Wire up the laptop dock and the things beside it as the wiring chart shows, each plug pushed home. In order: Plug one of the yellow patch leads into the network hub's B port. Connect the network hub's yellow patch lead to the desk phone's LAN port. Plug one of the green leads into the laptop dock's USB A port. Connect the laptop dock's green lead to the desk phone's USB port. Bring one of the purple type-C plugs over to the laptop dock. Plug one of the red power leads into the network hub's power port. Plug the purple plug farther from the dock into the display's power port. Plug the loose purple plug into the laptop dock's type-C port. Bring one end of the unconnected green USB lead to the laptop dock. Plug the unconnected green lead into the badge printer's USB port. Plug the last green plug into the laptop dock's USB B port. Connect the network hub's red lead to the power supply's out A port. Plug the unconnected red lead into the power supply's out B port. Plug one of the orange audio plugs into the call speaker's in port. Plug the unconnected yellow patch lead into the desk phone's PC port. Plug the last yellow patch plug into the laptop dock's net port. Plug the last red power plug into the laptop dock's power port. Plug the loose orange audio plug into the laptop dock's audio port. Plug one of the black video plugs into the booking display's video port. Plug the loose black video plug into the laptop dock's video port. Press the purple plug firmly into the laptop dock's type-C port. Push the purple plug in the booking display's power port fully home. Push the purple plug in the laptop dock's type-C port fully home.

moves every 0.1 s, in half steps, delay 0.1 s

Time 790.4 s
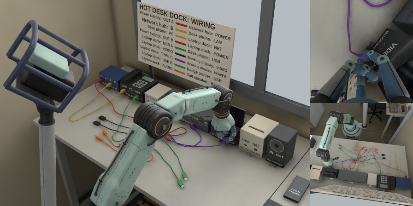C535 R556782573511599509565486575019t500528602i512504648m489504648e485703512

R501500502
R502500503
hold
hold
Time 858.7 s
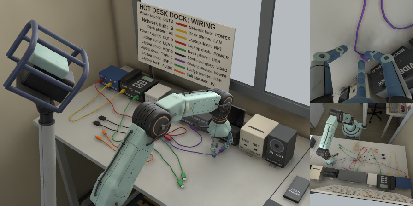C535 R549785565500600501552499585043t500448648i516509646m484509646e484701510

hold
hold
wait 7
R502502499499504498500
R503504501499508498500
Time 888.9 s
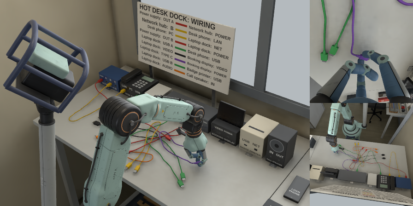C535 R525783543509600499597491522019t500528602i512504647m489505647e462682493

R534496531506466490500
R533496529506466490500
R533496529508466491500
R536496530508466491500
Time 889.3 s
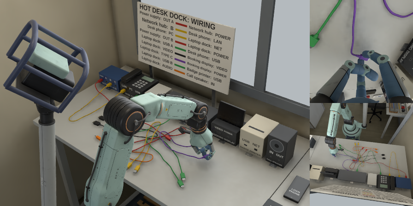C535 R533782550515599506588484545019t500528602i512504647m489505647e465683495

R536496530507468492500
R536498534508470493500
R537498536509474495500
R538498538507480496500
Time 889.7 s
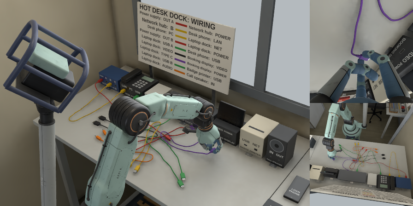C535 R541781558518597515573476564019t500528603i512504647m489505647e468686497

R539500540504486495500
R534502538
R530502536
R525502532
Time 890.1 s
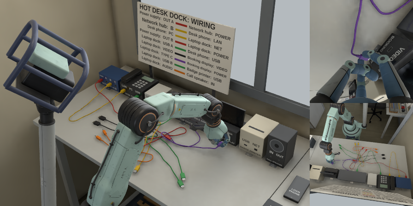C535 R550781566519596520565472571019t500528602i512504647m489505647e475691502

R519502524
R512502516
R508502509
hold
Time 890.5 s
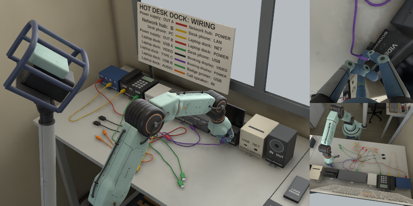C535 R554782572519596520565472571019t500528602i512504647m489505647e479695506

hold
hold
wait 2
R503500501
R503500501499502498500
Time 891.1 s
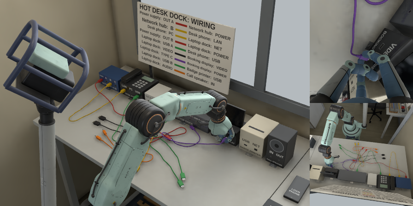C535 R554782572519596521565472571019t500528602i512504647m489505647e479695506

R501502502498502497500
R501502502498502497500
R501500502496502498500
R501500502496502498500
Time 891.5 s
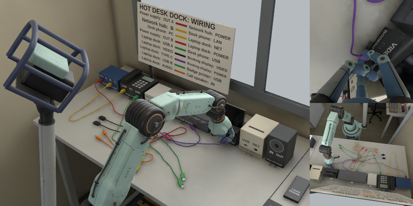C535 R555782572521596519565472570019t500528603i512504647m489505647e479695507

R501502502
hold
hold
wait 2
R501498502500500496500
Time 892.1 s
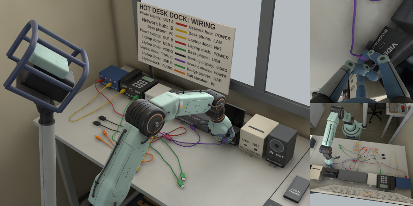C535 R555782573522596517565472570019t500528602i512504647m489505647e479696507

R499498503499500494500
R499500503
hold
R504500502
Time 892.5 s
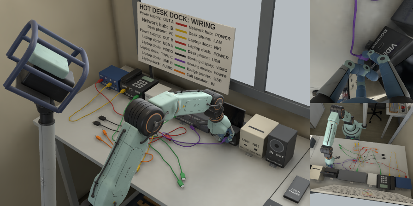C535 R555782573525595517565471571019t500528602i512504647m489505647e478695507

hold
R502500503
R502500503
hold
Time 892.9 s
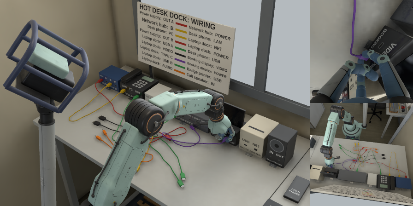C535 R556782573525595517565471571019t500528602i512503647m489504647e478696508

hold
hold
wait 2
R503500501500496500500
R504500500500494500500
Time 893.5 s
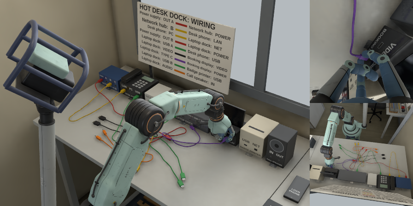C535 R556782573525595517564471571019t500528603i512503647m489504647e479696508

R504502500500494500500
R503502501500494500500
R502500503500500500500
R500500504502506499500
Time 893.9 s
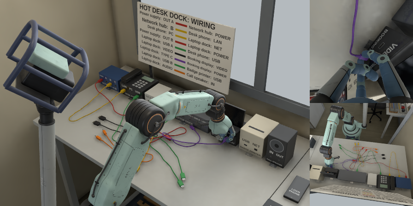C535 R556782573524595518561471573019t500528602i512503647m489504647e479696508

R500500504502508499500
R500500504500508500500
R500502504500508500500
R500500504500508500500
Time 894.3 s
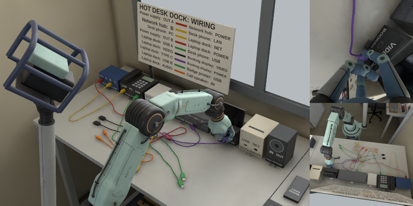C535 R556782574525595516566471570019t500528602i512503647m489504647e479696508

R502500503500502500500
R504500502500494500500
R505500501500492500500
R505500501502492499500
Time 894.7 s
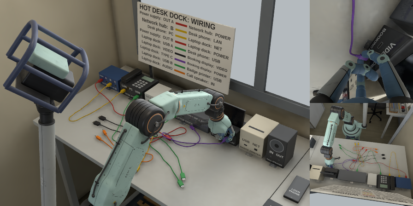C535 R556782574525596516565471570018t500528603i512502647m489503647e479696508

R505500501502490499500
R505500501500492500500
R502500503500500500500
R500500504500506500500
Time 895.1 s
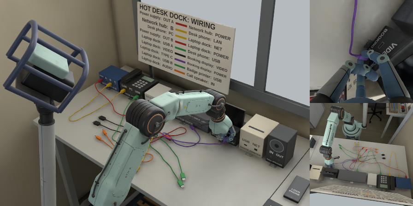C535 R556782573524596518562471573018t500528602i512502647m489503647e479696508

R500500504502508499500
R501500506502508499500
R500500507500508500500
R499500505500508500500
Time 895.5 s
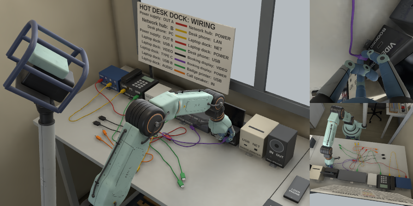C535 R556782574525595517566471570018t500528603i512502647m489503647e479696508

R502500503500502500500
R504500502500494500500
R505500501500492500500
R504500500502492499500
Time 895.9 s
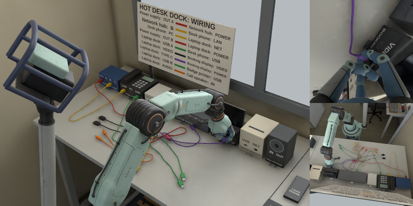C535 R556782574525596516565471570018t500528602i512502647m489503647e479697508

R504500502502496499500
R502500503500502500500
hold
hold
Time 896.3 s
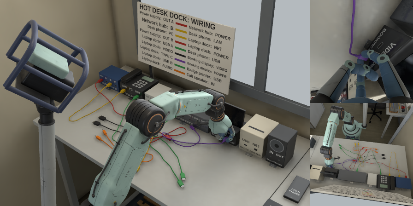C535 R556782574524596517565471571018t500528602i512502647m489503647e479697508

hold
R504500502502496499500
R504500502502494499500
R505498501500494500500
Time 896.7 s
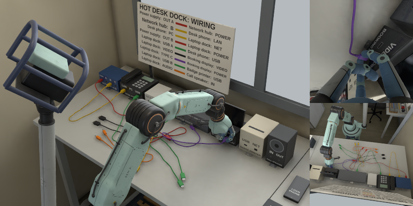C535 R556782574524595518563471572018t500528603i512502647m489503647e479696508

R505500501500494500500
R503500505500500500500
R501500506500506500500
R501500506502508499500
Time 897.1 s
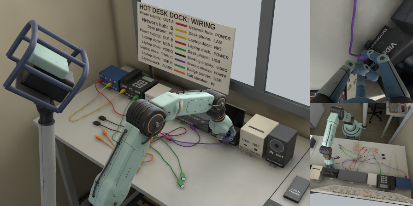C535 R556782574524596517562471573018t500528602i512501646m489503647e479697508

R501500506502508499500
R500500507499510498500
R501500506499508498500
R503500505502502499500
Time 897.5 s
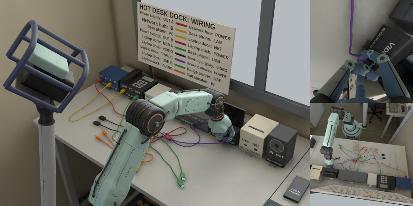C535 R556782574525595516567471568018t500528603i512501646m489502646e479697509

R505500504502494499500
R506500503500490500500
R506500503500492500500
R506500503502492499500
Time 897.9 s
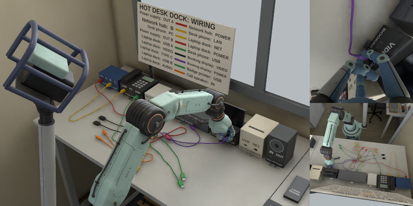C535 R556782574525596517564471571018t500528602i512501646m489502646e479697509

R506500503502492499500
R505500504500498500500
R504500507500504500500
R502500508502508499500
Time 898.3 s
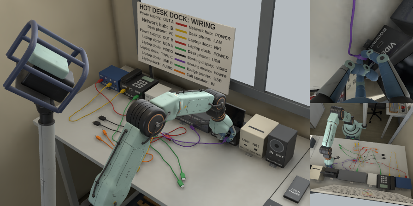C535 R557782574524596517562471573018t500528602i512500646m489501646e480697508

R500500507502510499500
R500500507500510500500
R501502506500508500500
R503502505500500500500
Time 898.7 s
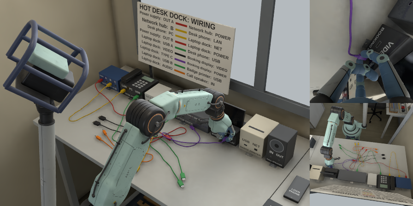C535 R556782574525596516567471568018t500528603i512500646m489501646e479697509

R505500504502494499500
R505500501502492499500
R505500501500492500500
hold
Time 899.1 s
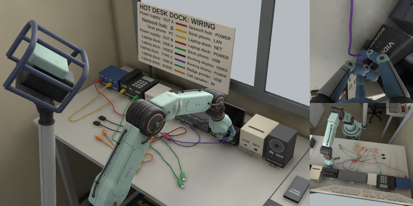C535 R557782574525595517564471571018t500528602i512500646m489501646e479697509

R503500505500502500500
hold
hold
hold
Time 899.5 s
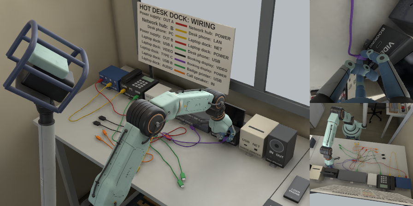C535 R557782574524596516565471571018t500528603i512500646m489501646e480697509

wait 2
R505502504502496499500
R506502503502494499500
R505500501502494499500
R505500504500494500500
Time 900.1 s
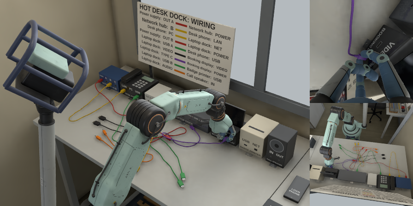C535 R557782574524595517563471572018t500528602i512500646m489501646e480697509

R503500505500500500500
R501502506502506499500
R501502506502508499500
R502500508500508500500
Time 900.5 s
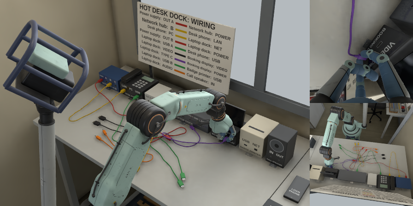C535 R557782574524595518563471572018t500528602i512500646m489501646e480697508

R502500508500510500500
R501502506502508499500
R503502505502502499500
R505500504499494498500
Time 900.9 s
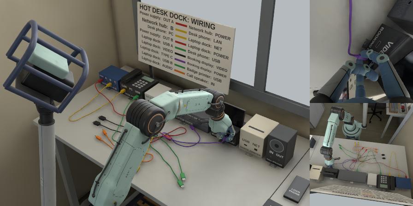C535 R556782575525595516567471568018t500528602i512500646m489501646e479697509

R506500503499490498500
R506500503500490500500
R506502503502492499500
R506502503502492499500
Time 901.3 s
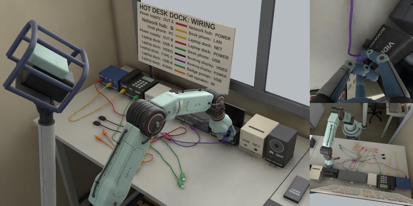C535 R557782574524596517563471572018t500528602i512500646m489501646e480697509

R505500504500498500500
R504500507500506500500
R502502508502508499500
R501502506502508499500
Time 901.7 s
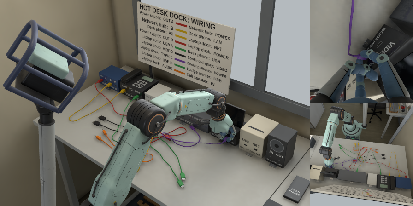C535 R557782574524596517563471572018t500528603i512499646m489501646e480697509

R501500506500510500500
R502500508500508500500
R503502505502502499500
R505502504502494499500
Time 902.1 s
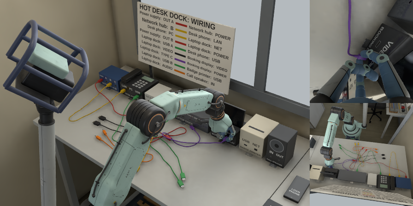C535 R557782575525596516567471568018t500528602i512499646m489501646e480697509

R506500503500492500500
R505500504500492500500
hold
R505502504502502499500
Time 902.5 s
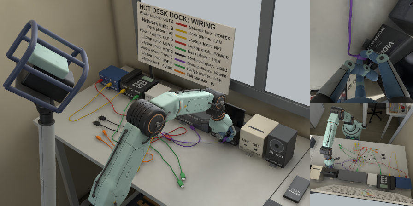C535 R557782575524596517564471571018t500528602i512499646m489501646e480697509

hold
R503500505
hold
hold
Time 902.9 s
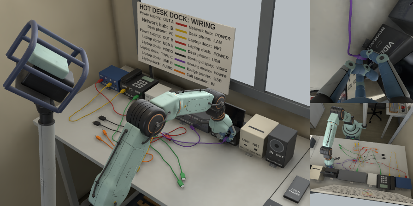C535 R557782575525595517565471571018t500528602i512499646m489501646e480697509

R505502504500496500500
R505502504500494500500
R505500504500494500500
R505500504
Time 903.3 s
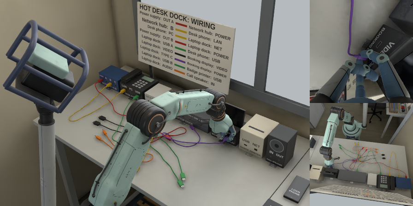C535 R557782575524596517563471572018t500528602i512499646m489501646e480697509

R505502504502500499500
R503502505502504499500
R502500508500508500500
R502500508500508500500
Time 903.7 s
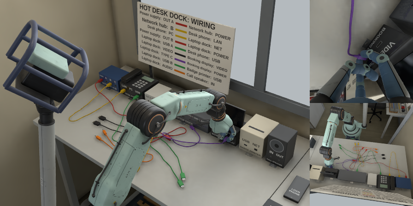C535 R557782574524595518563471572018t500528603i512499646m489501646e480697509

R502502508502508499500
R502502508502506499500
hold
R505500504500496500500
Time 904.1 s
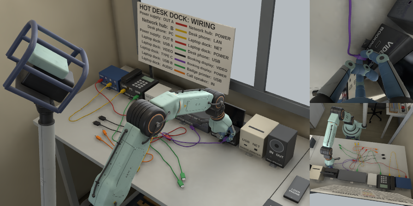C535 R557782575525595516567471568018t500528602i511499646m489500646e480697509

R505500504500492500500
R505502504502492499500i495510502m505509501
R506502503502492499500i492516502m508513501
R506500503500492500500i490518501m511517500
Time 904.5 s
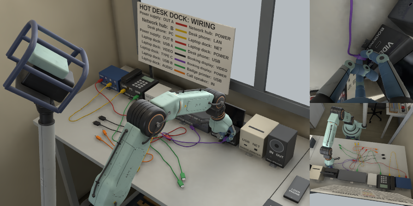C535 R557782575524595517564471571019t500528602i512500646m488500646e480697509

R504500502500498500500i486515497m514512497
R504500507502504499500t500500499i483511494m517509494
R505500509502508499500i480507491m519504492
R505500509499508498500
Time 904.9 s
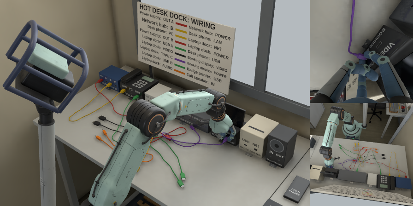C535 R557782575524595518563471572023t500528602i512509650m488510649e480697509

R503500510499508498500t500500501m504494497
R503500510502508499500m507489493
R506500506500502500500m510489492
R508500502500498500500i487510495m512493492
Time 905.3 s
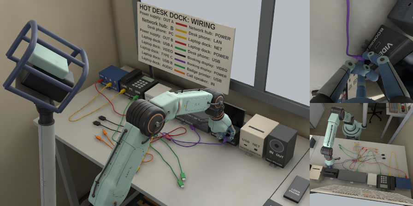C535 R556782575526595516566471569021t500528602i508506647m484507649e479697509

R508500502500496500500i487509496m512499495
R508500502500496500500i487509495m510501496
hold
hold
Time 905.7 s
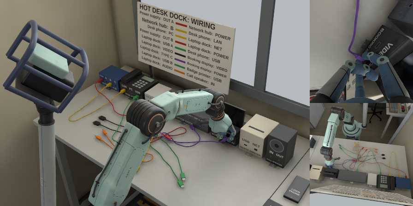C535 R557782575525595517563471572020t500528603i508506647m484501647e480697509

hold
hold
hold
R503500501
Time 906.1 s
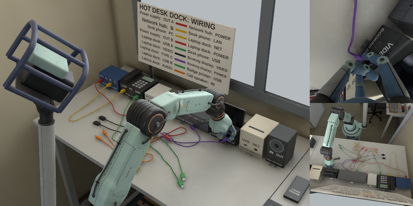C535 R557782575525595517563471572020t500528603i507506646m483501647e480697509

R499500498
R498500497
R498498497
R498498497
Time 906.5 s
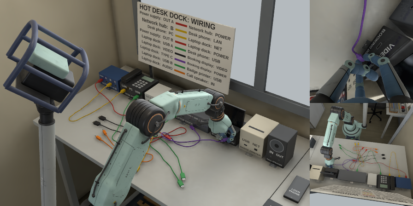C535 R556782574525595517563471572022t500528603i505511646m483502647e479697509

R495498496
R494498494i488502494m510498495
R493500492501502502500t500500499i488500493m507497495
Rm503498497
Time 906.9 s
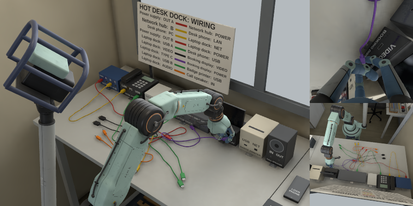C535 R555782573525595517564471571024t500528603i501519645m486498644e478696508

Ri495495496m498501500
Rt500500501i500494499m495505503
Ri503494501m495506504
hold
